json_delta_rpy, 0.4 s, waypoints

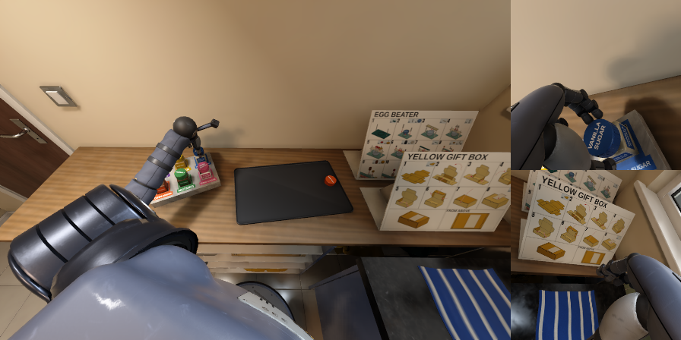R 378 -381 370, 0 0 -100, 100 0 0, 96, tips 15 -12 123, 21 106 124, 4 106 125, -13 107 122, -28 104 102. L 437 567 100, 0 -1 -100, -51 -86 0, 52, tips 15 -13 124, 24 -80 125, 6 -80 125, -10 -40 66, -21 -39 59. Base. Head 34 50. Camera 114 42 634, 53 35 -77, 55 -83 0

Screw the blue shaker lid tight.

{"right": {"position": {"x": 0.5, "y": -0.1, "z": -0.2}}, "left": {"position": {"x": 1.1, "y": 0.3, "z": -0.6}, "rotation": {"roll": 0.5, "pitch": 0.5, "yaw": 36.7}, "thumb": {"thumb_x": 0.0, "thumb_y": 0.8, "thumb_z": 0.0}, "index": {"index_x": 0.0, "index_y": -0.8, "index_z": 0.0}, "middle": {"middle_x": 0.0, "middle_y": 0.2, "middle_z": 0.0}, "ring": {"ring_x": 0.0, "ring_y": 0.0, "ring_z": 0.5}, "little": {"little_x": -0.2, "little_y": 0.0, "little_z": -0.5}}, "head": {"pan": -0.1, "tilt": 0.0}}
